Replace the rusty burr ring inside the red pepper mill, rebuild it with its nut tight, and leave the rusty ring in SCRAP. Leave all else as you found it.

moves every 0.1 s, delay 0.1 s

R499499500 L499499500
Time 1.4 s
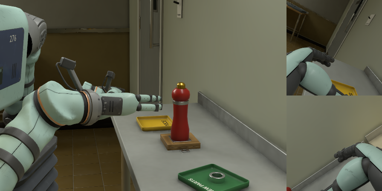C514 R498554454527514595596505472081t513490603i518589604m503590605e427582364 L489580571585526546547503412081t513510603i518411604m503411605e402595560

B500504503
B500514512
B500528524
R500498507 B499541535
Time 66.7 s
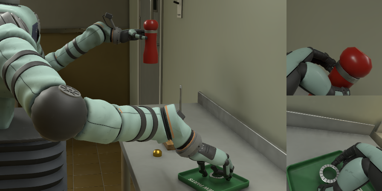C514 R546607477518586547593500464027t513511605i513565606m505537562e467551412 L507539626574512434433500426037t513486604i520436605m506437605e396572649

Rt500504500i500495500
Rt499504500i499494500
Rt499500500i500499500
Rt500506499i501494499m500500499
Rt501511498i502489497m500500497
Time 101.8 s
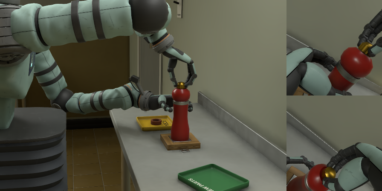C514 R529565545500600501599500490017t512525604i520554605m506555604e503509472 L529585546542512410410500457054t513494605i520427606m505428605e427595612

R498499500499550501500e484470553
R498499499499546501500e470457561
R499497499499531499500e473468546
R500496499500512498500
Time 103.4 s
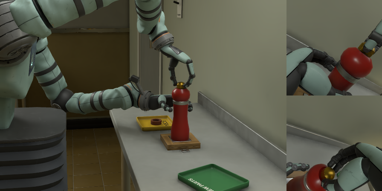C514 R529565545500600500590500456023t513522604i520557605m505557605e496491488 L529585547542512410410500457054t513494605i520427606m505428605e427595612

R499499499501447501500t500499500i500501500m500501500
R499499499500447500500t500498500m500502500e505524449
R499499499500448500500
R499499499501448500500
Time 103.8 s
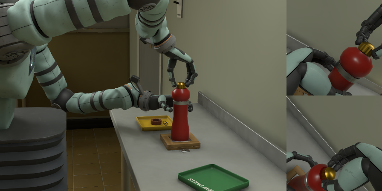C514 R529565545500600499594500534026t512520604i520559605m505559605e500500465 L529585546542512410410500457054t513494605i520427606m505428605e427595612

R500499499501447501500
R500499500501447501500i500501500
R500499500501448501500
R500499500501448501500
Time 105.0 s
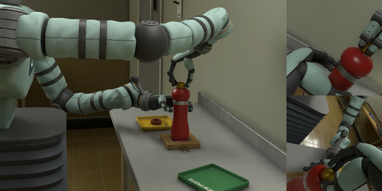C514 R529565545500600501416499554028t512519604i520560605m505560605e503528480 L529585547542512410410500457054t513494605i520427606m505428605e427595612

hold
hold
Rt500501500i500499500m500499500
R499498500500501500500t500504500i500495500m500496500e499505503
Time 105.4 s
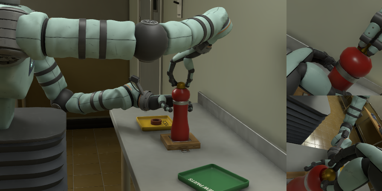C514 R529565545500600500416500554028t512519604i520560605m505560605e503527480 L529585546542512410410500457054t513494605i520427606m505428605e427595612

Re499507503
R499499499500501500500t500504500i500495500m500496500
R499499499500504500500t500503500i500495500m500496500
R499499499500509500500t500498500i500495500m500496500
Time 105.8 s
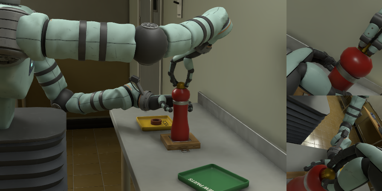C514 R529565545500600500416500555021t512522604i520555605m505556605e503529480 L529585546542512410410500457054t513494605i520427606m505428605e427595612

R498499499500521500500t500502500i499499500m500499500
R498499499500535500500t501509498i499497499m500497498
R499499498500544500500t502517495i499496498m500495497
R500499498500549500500t502516495i499494498m500493497
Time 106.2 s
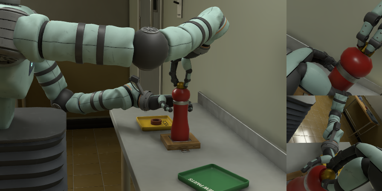C514 R529565545500600500438500578019t512522604i520553605m505555605e503531471 L529585546542512410410500457054t513494605i520427606m505428605e427595612

R500498499500551500500t502515495i499492497m499491497
R499498500501552499500t502514496e495492471
R498499500501552499500
R498498500501552500500m500492497
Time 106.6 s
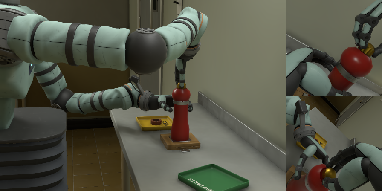C514 R529565544500600499510501600016t512525604i521553605m505555605e501530455 L529585546542512410410500457054t513494605i520427606m505428605e427595612

R499498500501552500500
R499498500500552500500
R499498500500552500500
R499499500500552500500
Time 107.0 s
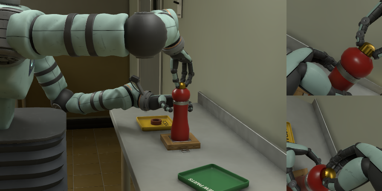C514 R529565544500600500578500563016t512524604i521552605m505554605e502520455 L529585546542512410410500457054t513494605i520427606m505428605e427595612

R499498500500552500500
R498498500499551500500
R498499500499552500500e494468552
R499498499499552500500
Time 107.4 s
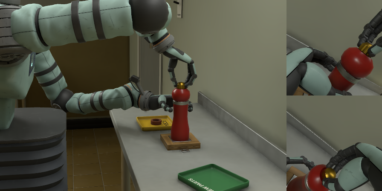C514 R529565545499600501599501490016t512524604i521552605m505554605e503509472 L529585546542512410410500457054t513494605i520427606m505428605e427595612

R498499499498549500500e484470553
R497500499498546501500e470458561
R499498499500531500500e473467546
R500497499501513499500
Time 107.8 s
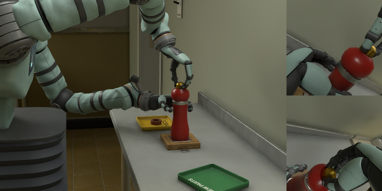C514 R529565545499600500566500425016t512524604i521552605m505554604e494493496 L529585546542512410410500457054t513494605i520427606m505428605e427595612

Rt502514496i498494498m500494498
Rt502510497i498495499m500495498
hold
hold
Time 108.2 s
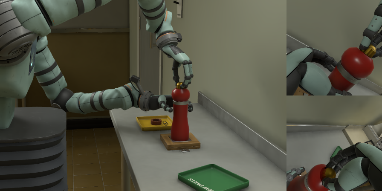C514 R529565544500600501557501418017t512524604i521553605m505554605e491490501 L529585546542512410410500457054t513494605i520427606m505428605e427595612

R498498500
hold
hold
R499497499500498500500t501509498i499495499m500496499
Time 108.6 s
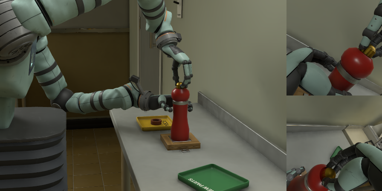C514 R529565545500600500557501418017t513524604i520553605m505554605e491490501 L529585547542512410410500457054t513494605i520427606m505428605e427595612

R498497499500494500500t501504499i499498499m500498499
R498498499500482499500t500499500i500501500m500501500
R499498498500469499500i500501500
R499498498500458500500t499498500i500502500m500502500
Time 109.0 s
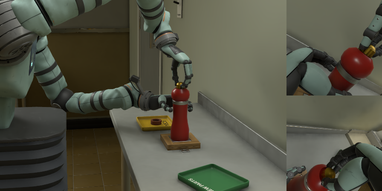C514 R529565545500600500568500426019t514523604i520554605m504555605e492489498 L529585547542512410410500457054t513494605i520427606m505428605e427595612

R499498498500451501500t499498500i500502500m500502500
R499499498500448500500t499497500i500503500m500503500
R499499499501447500500t500499500
R499499500501447500500
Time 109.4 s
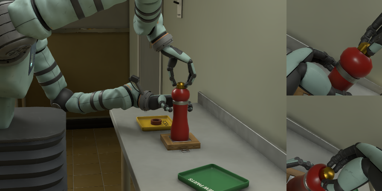C514 R529565545500600499599500488024t513521604i521557606m505557605e498493478 L529585546542512410410500457054t513494605i520427606m505428605e427595612

R499499499500447500500i500502500
R499499499500447500500t500499500
R500499499501447501500m501501500
R500499499501448501500
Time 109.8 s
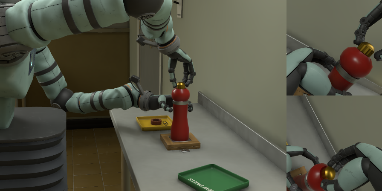C514 R529565545500600499577500564026t513520604i521559606m505559605e500504458 L529585546542512410410500457054t513494605i520427606m505428605e427595612

R500498500501448500500
R500499501501447500500i499500500
R500499501501447501500
R499499500500447501500
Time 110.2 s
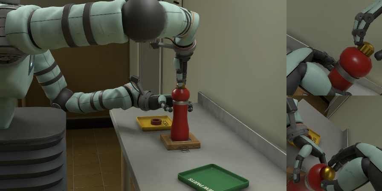C514 R529565544501600499507501600028t513520604i520560606m506559605e501516454 L529585546542512410410500457054t513494605i520427606m505428605e427595612

R498499500500447500500
R498498501500447500500e504515551
R498498501500451500500e501515557
R498499501500470499500
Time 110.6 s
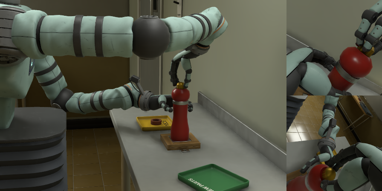C514 R529565544500600500433499574028t513519604i520560606m506560605e504525471 L529585546542512410410500457054t513494605i520427606m505428605e427595612

R498499500499490499500
R498498498499498499500
hold
Rt500502500i500496500m500497500
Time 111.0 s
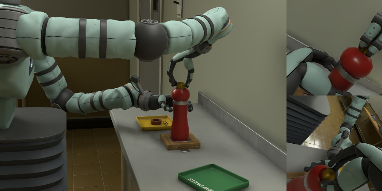C514 R529565545500600501415500553028t513519604i520560606m506560605e503527480 L529585546542512410410500457054t513494605i520427606m505428605e427595612

R499499500t500504500i500494500m500495500e499505504
R499499500500501500500i500494500e499508503
R499499500499502500500t500503500i500494500m500495500e499506503
R498499499500502500500t500498500i500494500m500499500e500504502
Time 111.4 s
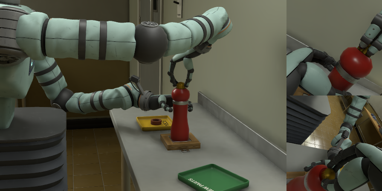C514 R529565545500600501416500554021t513522604i520555606m506556605e503529480 L529585546542512410410500457054t513494605i520427606m505428605e427595612

R499499499500504500500t500503499i500497499m500498499e500503498
R499499499500508500500t501512497i499496498m500496498
R499499499500521500500t502519495i499493497m499493497
R499498499500535500500t502518495i499492497m499492497
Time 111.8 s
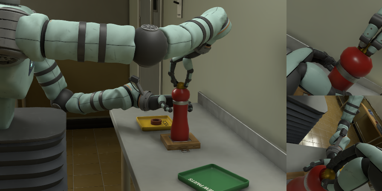C514 R529565545500600500420500560018t513523604i520552605m506554605e503530478 L529585546542512410410500457054t513494605i520427606m505428605e427595612

R499498499500544500500t502518495i499491497m499491497
R499498499500549500500
R499498499501551500500i498491497
R499499499501552499500m500490496
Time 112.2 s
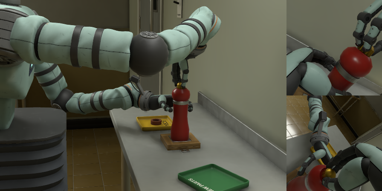C514 R529565545500600499471501596016t513525604i521552605m505554605e502532462 L529585546542512410410500457054t513494605i520427606m505428605e427595612

R499499500500551500500
R499499500501551500500
R499499500501552500500e501483504
R499499500500552500500
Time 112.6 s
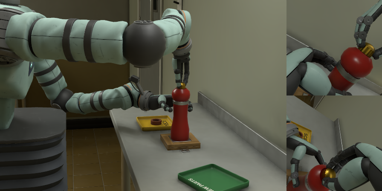C514 R529565545500600500547500588016t513525604i520552605m505554605e501525452 L529584546542512410410500457054t513494605i520427606m505428605e427595612

R499499500500552500500
R498499500500552500500
R499499500499552500500
R499499500499552500500e499467549
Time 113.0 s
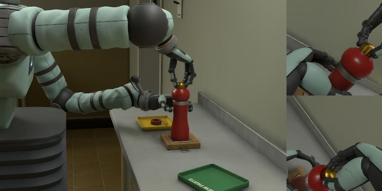C514 R529565545499600501596500528016t513525604i520552605m505554605e503516462 L529585546542512410410500457054t513494605i520427606m505428605e427595612

R499499499499552500500
R498498499499552500500
R497499499498550501500e483468555
R497500499498547501500e469457562
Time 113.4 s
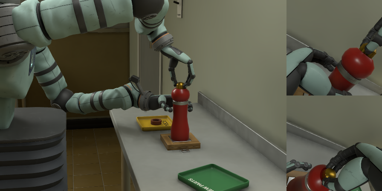C514 R529565545500600501588501452016t512525604i520552605m505554605e500502483 L529585546542512410410500457054t513494605i520427606m505428605e427595612

R499498499500531499500e473468546
R500498500501512499500t505518494
hold
R500498497500500500500
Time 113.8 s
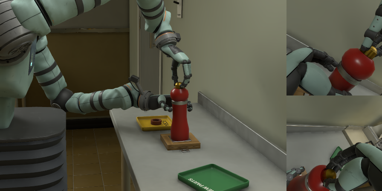C514 R529565545500600500557500418016t510524604i520550605m506555605e491490501 L528584547542512410410500457054t513494605i520427606m505428605e427595612

R499498498
Rt507518494
Rt506515495i499494498m499492497
R499498499500498500500t502506499i500498500m500497499
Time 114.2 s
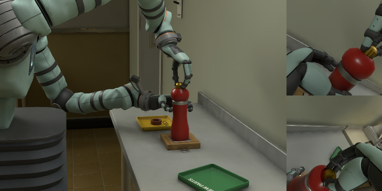C514 R529565545500600500557500418016t510524604i520550605m506554605e491490501 L529585546542512410410500457054t513494605i520427606m505428605e427595612

R499498499500495500500t500499500i500501500m500501500
R499499499500484500500t500499500m500501500
R499499499500471500500t500499500i500502500m500502500
R499498498500464500500t500498500i500502500m500502500
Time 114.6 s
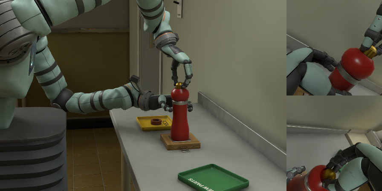C514 R529565545500600500567500426019t510522604i520552605m506556605e492489498 L529585547542512410410500457054t513494605i520427606m505428605e427595612

R499498498501462500500t499496500i500504500m500504500
R498499498501461500500m500503500
R499499499500461500500i499502499
R499499500500462500500
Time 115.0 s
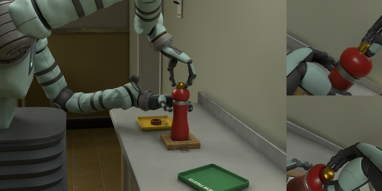C514 R529565545500600500597500474026t510519604i521557605m506559605e497491482 L529585546542512410410500457054t513494605i520427606m505428605e427595612

R499498499500464500500t500500499
R499498499501476500500i500499500
R499499499501491500500i500500501
hold
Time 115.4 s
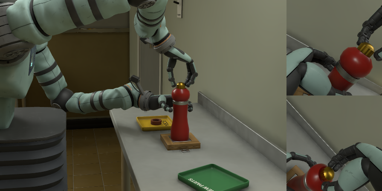C514 R529565545500600500597500523028t510518604i520557604m506560605e500498468 L529585546542512410410500457054t513494605i520427606m505428605e427595612

Rt500500501
hold
Rt501501501i500501500
R500499499t502501500
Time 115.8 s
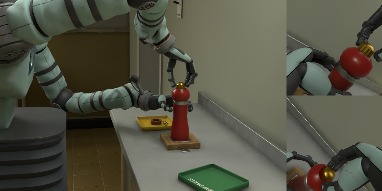C514 R529565545500600500597500525028t510518604i520558605m506560605e500498467 L529585546542512410410500457054t513494605i520427606m505428605e427595612

Ri500502500
hold
Rt501500500
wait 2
Rt500505500i500495500m500495500
R499499500500501500500
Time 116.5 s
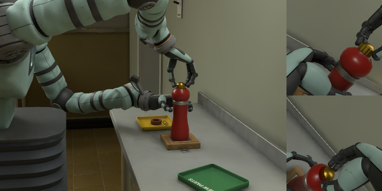C514 R529565545500600500597500525028t512519604i520560605m506560605e500498467 L529585546542512410410500457054t513494605i520427606m505428605e427595612

Ri500494500m500495500
R499498499500502500500i500494500m500495500
R499498499500504500500t501499500i500499500m500495500
R499499500500508500500t501503499i500497499m500498499
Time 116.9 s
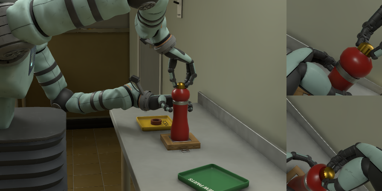C514 R529565544500600500597500523020t512522605i520555606m506554606e500498468 L529585546542512410410500457054t513494605i520427606m505428605e427595612

R498499500500521500500t501512497i499494498m499497498
R498498500500534500500t502519495i499491497m499494497
R499498500500541500500t503519494i498491497m499492496
R499498500499543500500t505518494i498490497m500491496
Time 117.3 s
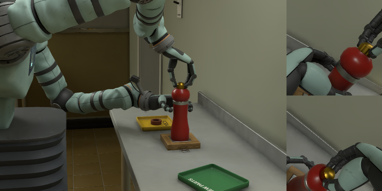C514 R529565544500600501600500492018t510524604i521553605m505554605e498494476 L529585546542512410410500457054t513494605i520427606m505428605e427595612

R499498500499543500500m500490496
R499498500500540499500t508516495
R498498499500525499500
R498498499500509500500t510517495
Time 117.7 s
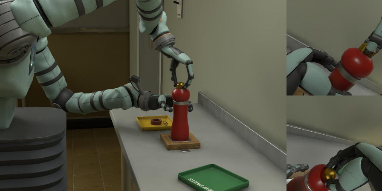C514 R529565545500600500575500434015t507525603i521552605m505554605e493490495 L529585547542512410410500457054t513494605i520427606m505428605e427595612

hold
Rt511517495
Rt509513496i498494498m500492497 L498498500t500503500i500497500m500497500
Rt503504499i499498499m500497499 L496498504t500506500i500495500m500494500
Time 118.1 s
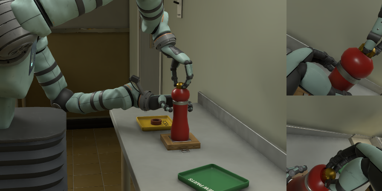C514 R529565545500600500570500428015t507525604i521552605m505554605e493490497 L529585546542512410410500457054t513494605i520427606m505428605e427595612

Rt500499500i500501500m500501500 L495497508t500505500
Rt500499500i500502500m500501500 L493496511
Rt500499500i500502500m500502500 L492497514
R499498498t500498500i500502500m500502500 L491496516
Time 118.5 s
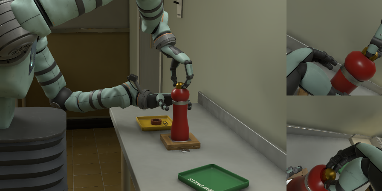C514 R529565545500600500570500428019t507523604i521553605m505556605e493490497 L527584550542512410410500457064t513499605i520423606m505422605e425594616

Rt501495500i500506500m500505500 L491496516
R499497499t503490501i500513500m500510500 L491496516
R499495499500499500500t504485501i499516500m500515500 L492497517
R499485499500494500500i499513500 L492496517
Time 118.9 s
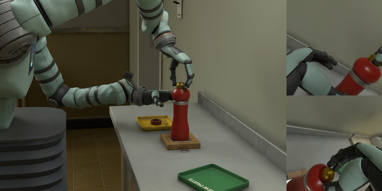C514 R529565545500600500570500428030t508518604i521560605m506561606e493489497 L523583557542512410410500457065t512499605i520422606m505422605e421592623

R498474498500489500500t503492500 L491496516
R494470495500486500500 L490496515
R489471491500485500500 L492496514
R482478486500486500500 L495496508
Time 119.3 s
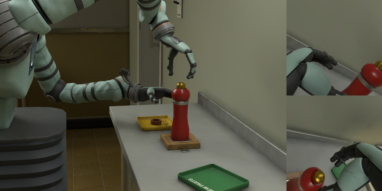C514 R528556544500600500580500439054t512506605i520573605m506573605e491484491 L520582565542512410410500457065t512499605i520422606m505422605e416589630

R476483483500486500500 L498498502
R473486481500486500500
R474488481500488501500
R483492488500493501500 L499499499
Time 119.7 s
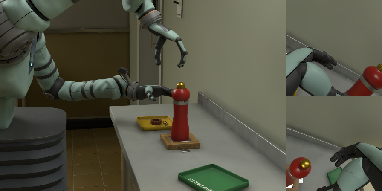C514 R519548538501600500591499459055t512506605i520573605m506573605e489477478 L518581568542512410410500457065t512499605i520422606m505422605e415588632

hold
hold
hold
hold
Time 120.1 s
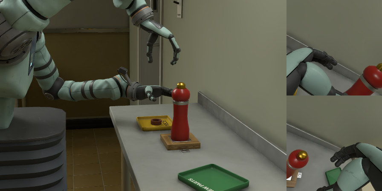C514 R515546535500600501593500464055t512506605i520573605m506573605e488475473 L518582568542512410410500457065t512499605i520422606m505422605e415588632

hold
hold
hold
R499499499
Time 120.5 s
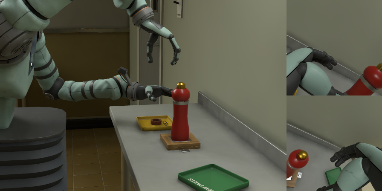C514 R515546535500600500593500464055t512506605i520573605m506573605e488475473 L518582568542512410410500457065t512499605i520422606m505422605e415588632

hold
hold
hold
hold
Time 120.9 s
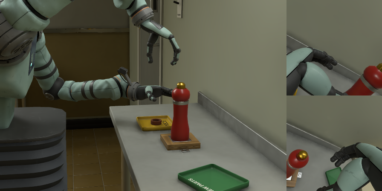C514 R515546535500600500593500464055t512506605i520573605m506573605e488475473 L518582568542512410410500457065t512499605i520422606m505422605e415588632

done
